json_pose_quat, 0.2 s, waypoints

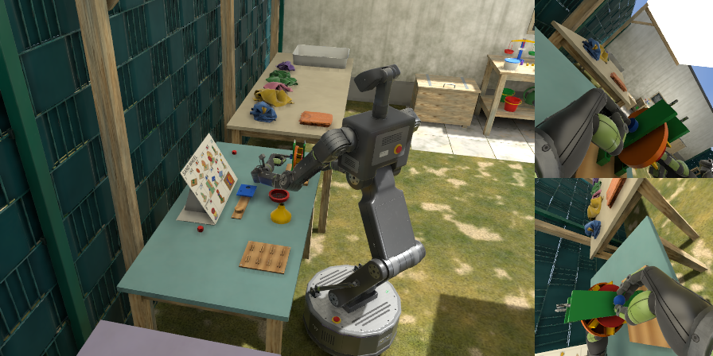R 452 8 113, 71 71 -1, 61 -61 -50, 14, tips 15 31 124, 24 62 125, 6 59 125, -10 43 56, -22 41 51. L 530 93 111, -31 -95 4, -95 30 -7, 0, tips 21 -44 80, 17 -48 125, 6 -44 75, -10 -40 67, -22 -38 60. Base. Camera -1195 1392 1282, 71 -48 -52, -55 -84 2
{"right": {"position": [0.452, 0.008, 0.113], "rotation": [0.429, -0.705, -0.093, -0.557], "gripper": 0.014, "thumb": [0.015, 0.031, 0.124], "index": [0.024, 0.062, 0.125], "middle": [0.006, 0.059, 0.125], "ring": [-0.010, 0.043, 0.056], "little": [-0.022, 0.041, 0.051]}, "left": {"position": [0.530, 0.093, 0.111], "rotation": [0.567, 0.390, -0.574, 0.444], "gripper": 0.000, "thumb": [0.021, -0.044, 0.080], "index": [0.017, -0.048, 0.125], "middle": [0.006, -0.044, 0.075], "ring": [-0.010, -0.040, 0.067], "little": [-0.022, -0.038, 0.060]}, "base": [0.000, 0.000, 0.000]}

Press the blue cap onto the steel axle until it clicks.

{"right": {"position": [0.453, 0.008, 0.113], "rotation": [0.431, -0.705, -0.096, -0.555], "gripper": 0.000, "thumb": [0.016, 0.039, 0.122], "index": [0.023, 0.059, 0.124], "middle": [0.006, 0.055, 0.123], "little": [-0.022, 0.041, 0.052]}, "left": {"position": [0.529, 0.091, 0.111], "index": [0.017, -0.047, 0.124], "middle": [0.006, -0.043, 0.075], "little": [-0.023, -0.038, 0.061]}}
